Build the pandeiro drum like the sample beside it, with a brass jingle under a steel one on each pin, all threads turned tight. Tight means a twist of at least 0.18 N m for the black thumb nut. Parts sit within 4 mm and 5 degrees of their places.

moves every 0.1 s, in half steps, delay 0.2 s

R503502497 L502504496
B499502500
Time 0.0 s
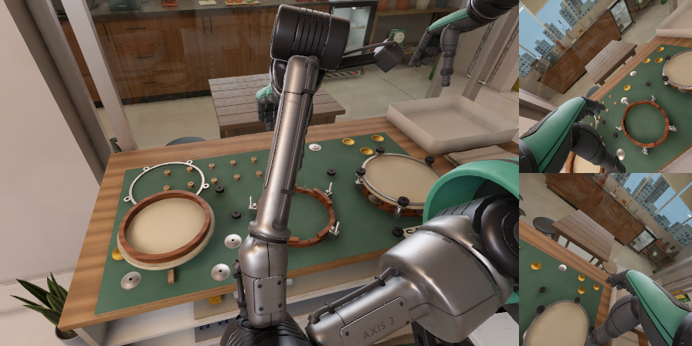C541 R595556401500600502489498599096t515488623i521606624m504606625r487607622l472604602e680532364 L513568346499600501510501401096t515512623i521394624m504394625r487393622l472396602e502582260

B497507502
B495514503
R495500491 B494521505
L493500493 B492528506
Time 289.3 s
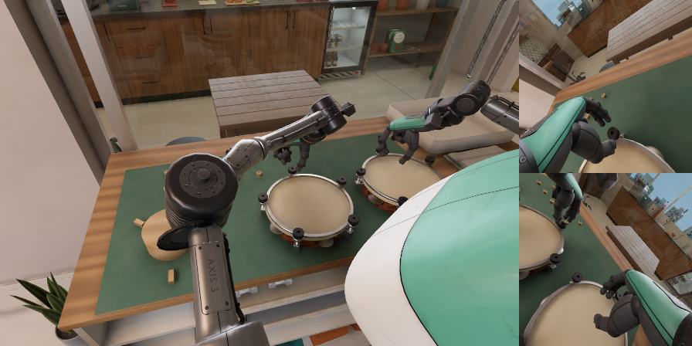C541 R591612398500600500439500579036t515521624i524573626m507572625r490540566l478539560e661584312 L521618397500600501572500431032t515476624i524430625m506430625r490460566l479461560e483568309

hold
L500502492500500500500
hold
L500502494
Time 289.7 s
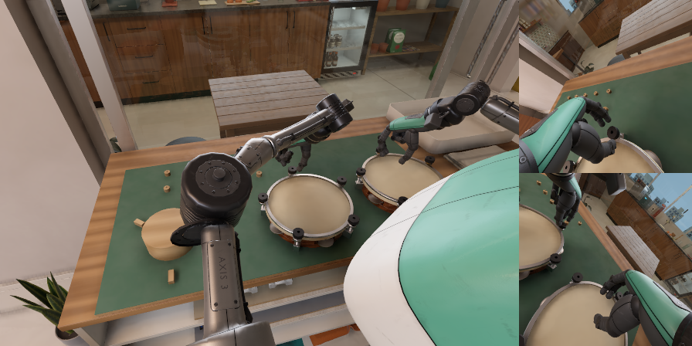C541 R591612398501600500439500579036t515521624i524573626m507572625r490540566l478539560e661584312 L521618396501600500575499434032t515476624i524430625m506430625r490460566l479461560e484568309

L502510496t500497500i500505500m500504500e529522512
L503524495t500491500i500510500m500510500e529528514
L505528493t501499500i500501500m500501500e529528514
L503520495t501492499i499503499m500503499r500500498l500500499
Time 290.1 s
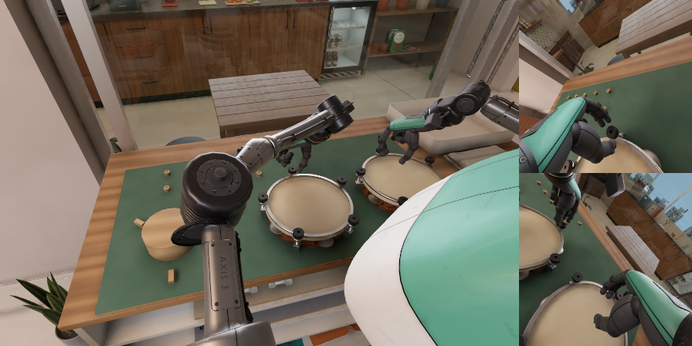C541 R591612398501600500439500579036t515521624i524573626m507572625r490540566l478539560e662584312 L521620396500600500575500434024t515473624i524434625m506434625r490460566l479461560e485568309

L503508495500500500500t502485496i499507498m500506497r500500497l500500497
Lt502479493i499511497m500510496l501500497
L500502494500520500500r500500497
L499504496500564500500t500487497i499508498m500508498r500500497l501499497
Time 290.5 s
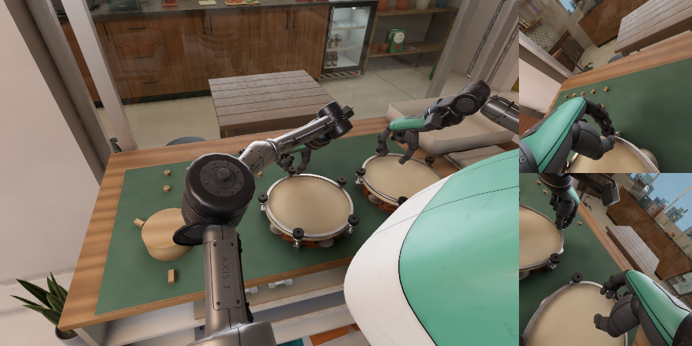C541 R591612398501600500439500579036t515521624i524573626m507572625r490540566l478539560e662584312 L521622396500600500575500434018t516468623i524436625m506435625r490460564l479461557e485569310

L498504494500602500500t500489497i499507498
L498504494499618499500t501487496r500500497e419536481
L498504494499618499500t501484495i498508498m499509497r500500497l500500498
L499504496500612497500t501482494i498509497m499510496l500500498
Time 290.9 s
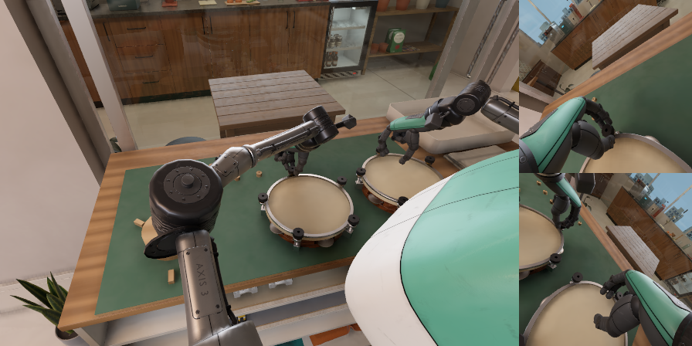C541 R591612398500600500439500579036t515521624i524573626m507572625r490540566l478539560e662584312 L521622396500600500526500403018t515468624i524436625m506435625r491460561l479460554e470570305

L499504496500608497500t502481493i498510497m499511496r499499498l500500498e480564504
L498504494500604497500m500510496r499499498l500499498
L498502494501602499500
L499502496501596499500
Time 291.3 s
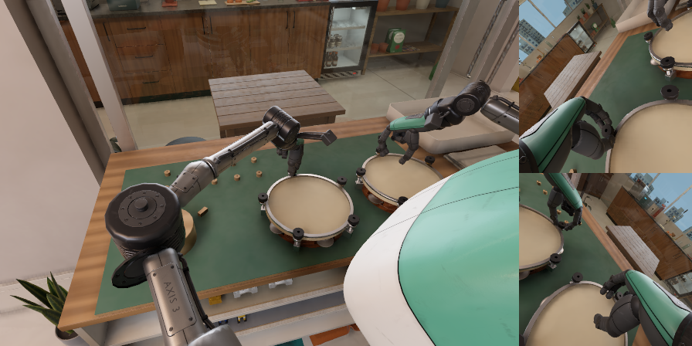C541 R591612398501600500439500579036t515521624i524573626m507572625r490540566l478539560e662584313 L521622396499600499460499408017t516468624i523437625m505436625r490460558l479460552e461576302

L500504494499592499500t500481493r500498499l500499499
L509502486500588500500t500485495i499508498m500508497r500499499
L514502482500562500500t499494498i500503499m500503499r500499500
L514498482500530500500t499500500i500499500m500499500r500501501l500501501
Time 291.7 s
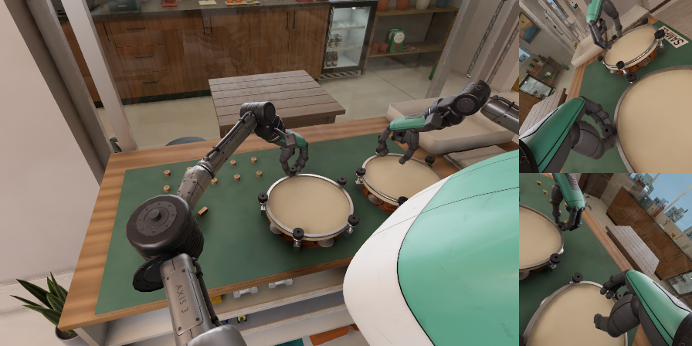C541 R591612398501600500439500579036t515521624i524573626m507572625r490540566l478539560e662584313 L520623397499600500410499457017t517468624i523436625m506436625r490458556l478458551e468586308

L514486482t500501500e558492520
L514472482500502500500t500501500i500498500m500498500e550484514
L508472488501472501500t500502500i500498500m500498500
L502486490501440501500t500504500i500497500m500496500
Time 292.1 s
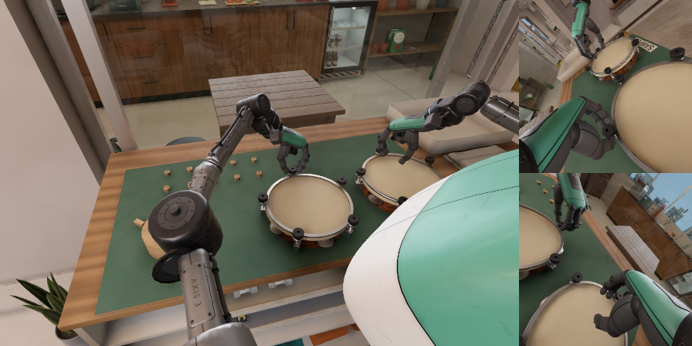C541 R591612398501600500439500579036t515521624i524573626m507572625r490540566l478539560e661584313 L520620397500600499406500467021t517470624i523434625m506434625r490459557l478459552e472584309

L502496490501422501500t499505500i500497500r500500502l500500502
L500498494500410500500i500497500r500501506l501501505e485478489
L502500496500400500500t499503500m500499500
L503500495500396500500r500500503
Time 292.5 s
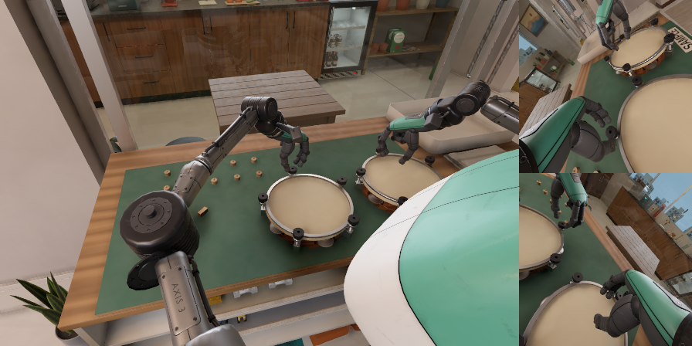C541 R591612398501600500439500579036t515521624i524573626m507572625r490540566l478539560e662584312 L520619396499600499432499427029t516475624i523431625m506431625r490460560l478460554e462580303

L504500496503394500500r500500502l500500502
L504502496500392500500r500500502e565470525
L504502496500386500500l500500502
L504500496500382500500r500500502e614488543
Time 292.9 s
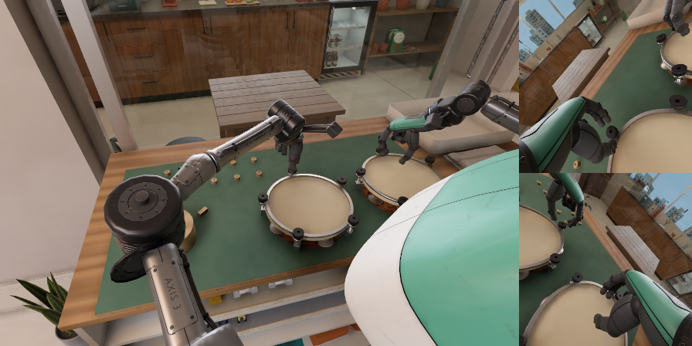C541 R591612398501600500439500579036t515521624i524573626m507572625r490540566l478539560e662584312 L521618396500600500498500400031t516476624i523430625m506430625r490460564l478460557e465569302

L504500496500378503500
L503500492499400501500l500500501
L503506489499444501500
L500504492499480499500
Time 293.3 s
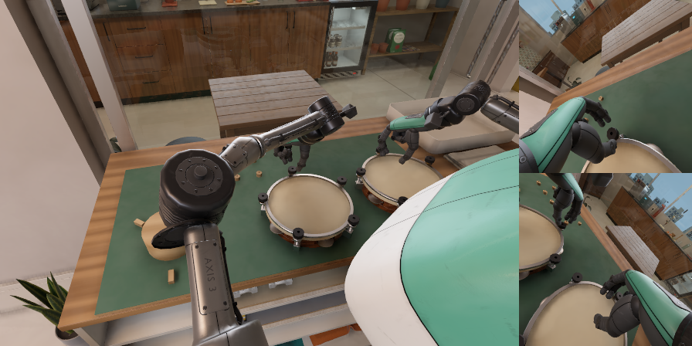C541 R591612398500600500439500579036t515521624i524573626m507572625r490540566l478539560e661584312 L521618397500600500569501428032t516476624i523430625m506430625r490460566l478460559e483565308

Ll501501500
hold
L502504493t499499500i500502500m500501500
L500518494t499494500i500507500m500507500
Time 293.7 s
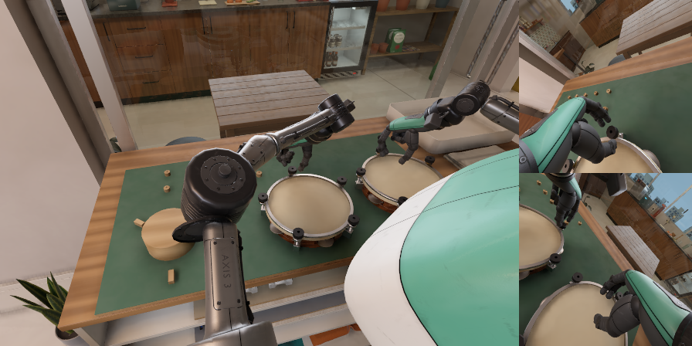C541 R591612398501600500439500579036t515521624i524573626m507572625r490540566l478539560e661584312 L521618396500600500575500434032t516476624i523430625m506430625r490460566l479461559e485566309

L499530496499500501500t500492500i500508500m500508500
L498528494t500495499i500502499m500502499
Lt501495499i500502499m500501499r500499498l500499498
Lt500493499i499504499m500503499r500500497
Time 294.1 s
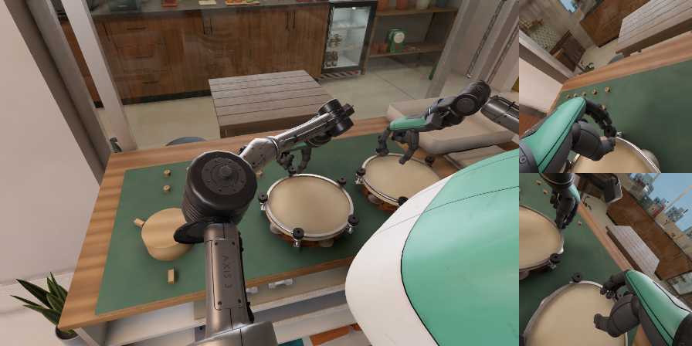C541 R591612398501600500439500579036t515521624i524573626m507572625r490540566l478539560e662584312 L521622397500600500575500434020t515471624i524435626m506436625r490460566l479461559e485567309

L500502494500506500500t500493499i499506499m500505499l500500497
L499502496500542500500t500493499i499507499r500500497l500500498e480512499
L499504496499586499500t501491497i499508498m500506498l500500498
L499504493499614499500t501490497r500499498l500499498
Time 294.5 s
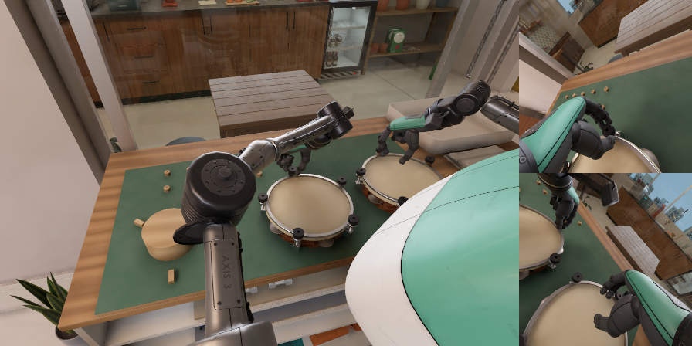C541 R591612398500600500439500579036t515521624i524573626m507572625r490540566l478539560e662584312 L521622396499600500573500432019t515469624i524435625m506436625r490460563l479461557e485568309

L499504493500620497500t501488497i499508498m500506498r500499498e423544486
L499504493500616497500t501488497i499509498l500499498
L500504494500610497500t501487496i499510497m500507498r499499498
L500504494499606499500t501486495m500508497
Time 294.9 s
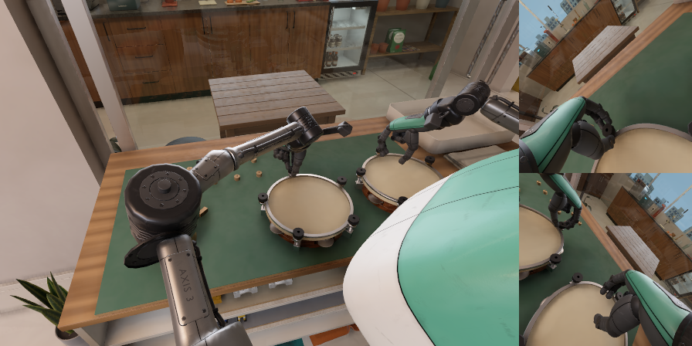C541 R591612398501600500439500579036t515521624i524573626m507572625r490540566l478539560e661584312 L521622396499600499506499400018t515468624i524435625m506437624r490459560l479460554e468569304

L499504493499604499500e518568524
L499504493500600497500t501483494i498510497m500509497r500499498l500500499
L500502492500596497500
L506502486499596499500t502481494i497511497r500499498l500499498
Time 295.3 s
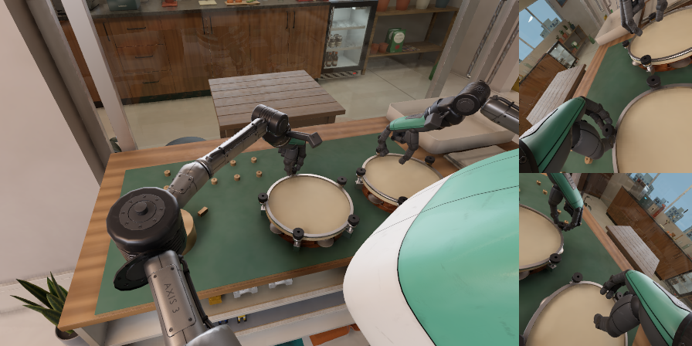C541 R591612398500600500439500579036t515521624i524573626m507572625r490540566l478539560e662584312 L520623397499600500432499427017t515468623i525436625m506437624r490458559l478459553e462580303

L512502481500578500500t501491497i499506498m500505498r500500499l500499500
L514502480500544500500t501500500i501500500m500500499r500501501l500500501
L514492480t500501500i501499500m500499500
L514476480t500501500i500498500m500498500
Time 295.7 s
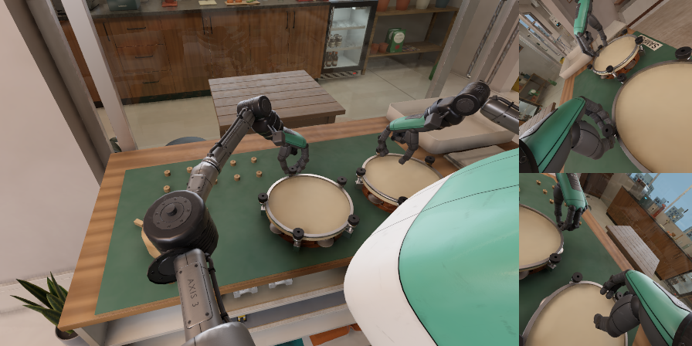C541 R591612398501600500439500579036t515521624i524573626m507572625r490540566l478539560e661584312 L520623397500600500405500468018t515469624i524436625m505437624r490458557l478458552e471585309

L509470484501486501500t500502500i500497500m500498500
L502478490501452501500t500503500i500497500m500498500e493486495
L502492490501428501500t500505500i500496500m500496500r500500502l501501502e474484489
L502496493503414500500i499497500m501496500r500501504l501501504e477478486
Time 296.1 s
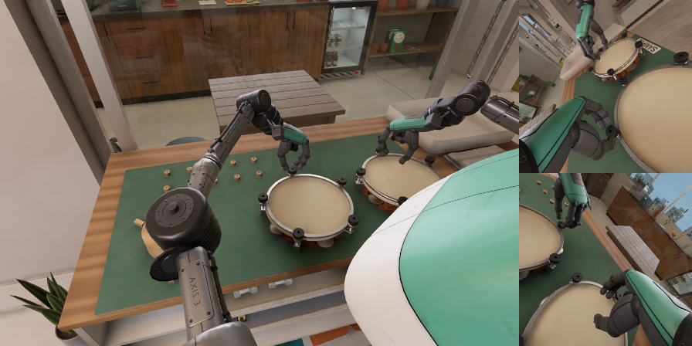C541 R591612398500600500439500579036t515521624i524573626m507572625r490540566l478539560e662584312 L520619396499600499411499455023t515471624i525433625m505434625r490459558l478459553e468583307

L500500497503404500500t500504500m501497500r500501504l500500503
L503498497501396499500r500501505l500500503
L503502495500394500500r500501503e536462511
L504500496500394500500r500500502
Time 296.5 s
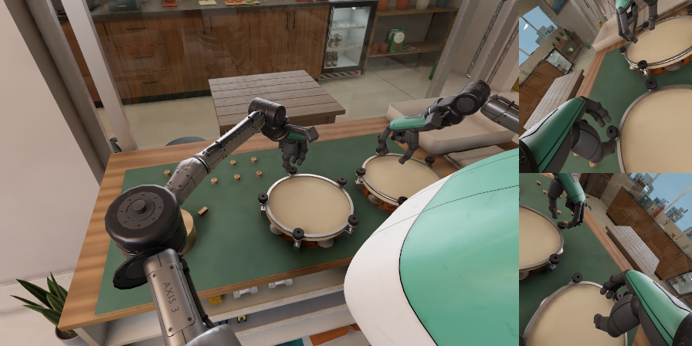C541 R591612398501600500439500579036t515521624i524573626m507572625r490540566l478539560e662584312 L520618396499600500455499411031t515476624i524430625m506430625r490460563l478460557e461574302

L503500497500388500500r500500502l501500501e582472532
L504500496501382501500t500500501
L503500495500380503500e626500546
L505502493499386501500l500501501
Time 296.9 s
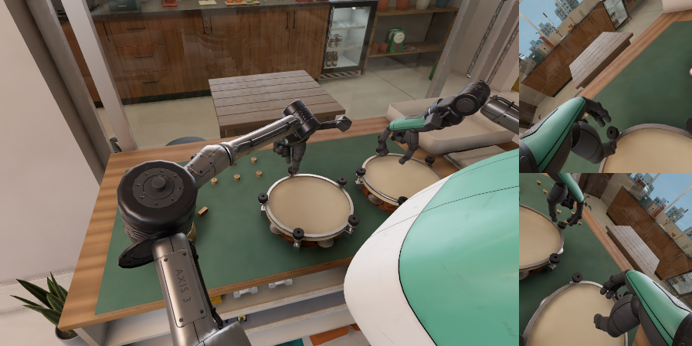C541 R591612398501600500439500579036t515521624i524573626m507572625r490540566l478539560e661584313 L521618397500600500530500404032t515477624i524430625m506430625r490460566l479460558e471565304

L503502492500424500500
hold
hold
hold
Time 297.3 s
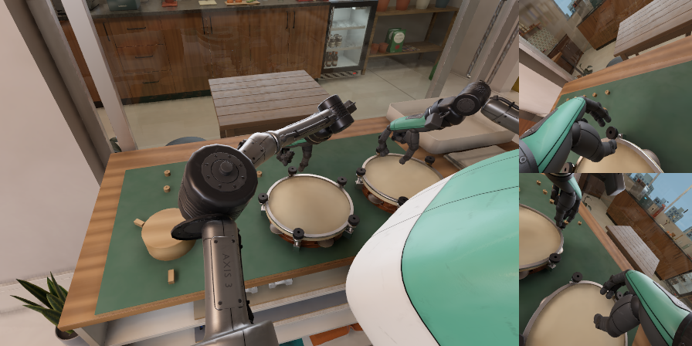C541 R591612398500600500439500579036t515521624i524573626m507572625r490540566l478539560e661584312 L521618396500600500574501433032t515476625i524430625m506430625r490460566l478461559e486564308

hold
L502518496t500494500i500505500m500504501
L500532494499500499500i500511500m500510501
L498528494t500494499m500510500
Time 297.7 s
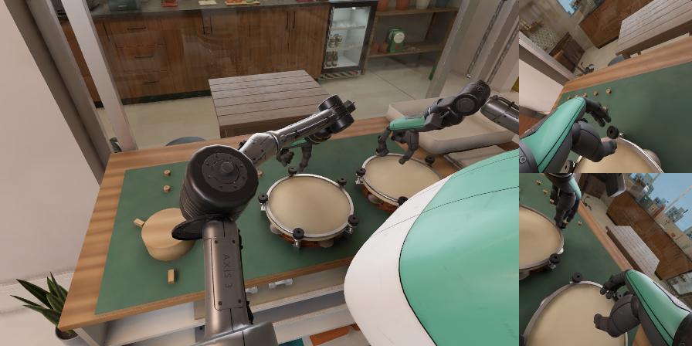C541 R591612398500600500439500579036t515521624i524573626m507572625r490540566l478539560e662584312 L521619396500600500574500433030t515475625i524430625m506431625r490460566l478461559e486565308

L498512494499506499500t500495500i500505500m500501500
L500504494499540499500t500498499i499501499m500502499e487514503
L502506493499578499500t501490497i499504498m500505497r500499498l501500499
L499504493500600500500t501483494i498510497m499511496r500500497l501500497
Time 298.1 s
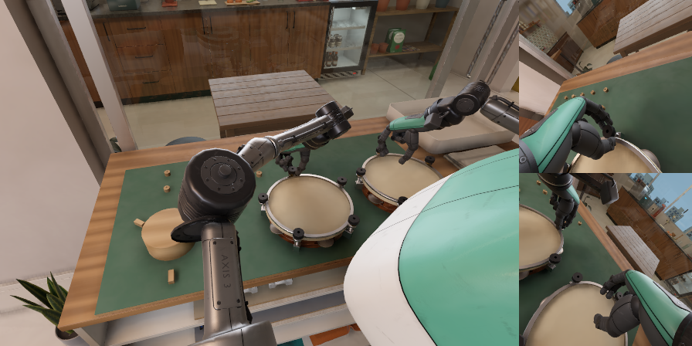C541 R591612398500600500439500579036t515521624i524573626m507572625r490540566l478539560e661584312 L521622397500600499568499426020t515471625i524437626m507435626r490460566l478461559e483565308

L499504493501604499500t501478492i498513496m499513495
L499502493500606497500t499479493r500500497e444550494
L498502494500600497500r500500497l501500498
L498502494501566499500l501499498
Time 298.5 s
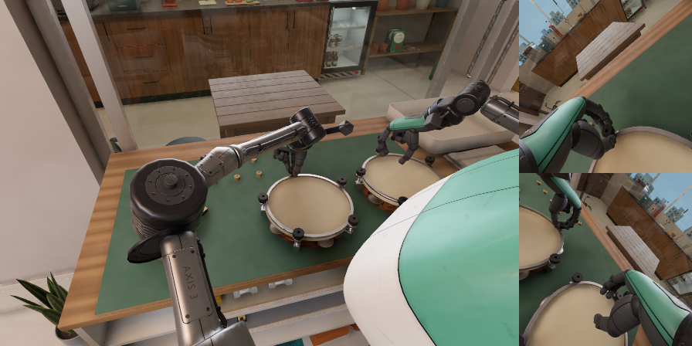C541 R591612398500600500439500579036t515521624i524573626m507572625r490540566l478539560e662584312 L521623396500600499504499400017t518469624i524437625m506437625r490460563l479461557e466568303

Lt498480493m500511496r500500497l500499498
Lt496479493m500510496l500500498
L500502494
Lr500499497l500499498
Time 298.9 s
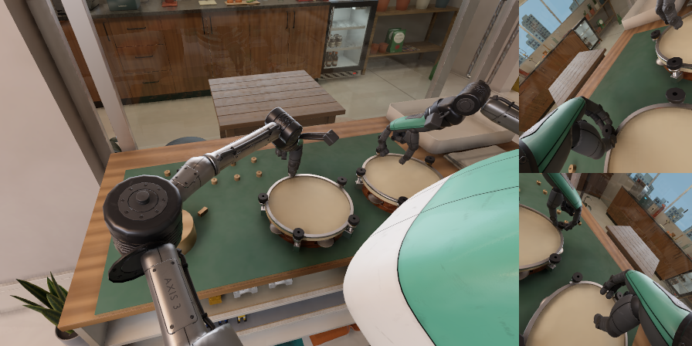C541 R591612398500600500439500579036t515521624i524573626m507572625r490540566l478539560e662584312 L521623396500600500475500403017t518469624i524437625m506438625r490460560l479460554e461572301

Lt498489497i499506498m500505498r500500499l500499499
L500500494t501500500i500501500m500501500r500500501l500500501
Lt500501500i500499500m500499500
Lt500502500i500499500m500499500
L500494494t499502500i500498500m500498500
L500484494t499502500i500498500m500497500
